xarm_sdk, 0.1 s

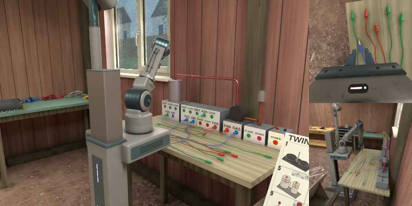R 321 331 59, 7 50 -87, 99 -14 0, 26. Base. Camera -765 -890 522, 71 67 -19, 68 -73 -2
arm.set_servo_cartesian([321.0, 331.0, 58.9, -179.8, -30.0, 81.6])
arm.set_gripper_position(198)
base.move(0.0, 0.0, 0.0)

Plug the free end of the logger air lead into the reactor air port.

arm.set_servo_cartesian([322.0, 332.6, 56.3, -179.8, -30.0, 81.5])
base.move(0.2, 0.0, 0.0)
